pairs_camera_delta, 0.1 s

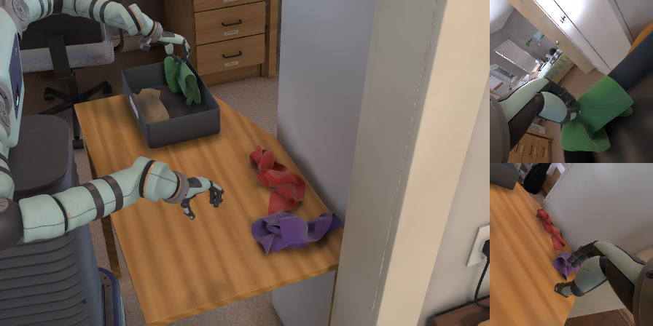R -92 99 1347, 13 70 70, 79 -50 35, 44, tips 13 11 104, 18 68 105, 3 68 105. L -199 -315 1901, 17 72 67, -92 37 -16, 1, tips 14 -35 103, 18 -48 105, 4 -49 104. Base. Camera 1877, 0 -78 -63

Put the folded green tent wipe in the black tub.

R: position x=+0 y=+0 z=+0 grip=+1 thumb thumb_x=+0 thumb_y=+1 thumb_z=+0 index index_x=+0 index_y=-1 index_z=+0 middle middle_x=+0 middle_y=+0 middle_z=+0 | L: position x=-19 y=+13 z=+1 rotation rx=-0.5 ry=-0.7 rz=+0.8 grip=-1 thumb thumb_x=+1 thumb_y=-15 thumb_z=-6 index index_x=-1 index_y=+12 index_z=-5 middle middle_x=-1 middle_y=+4 middle_z=-2
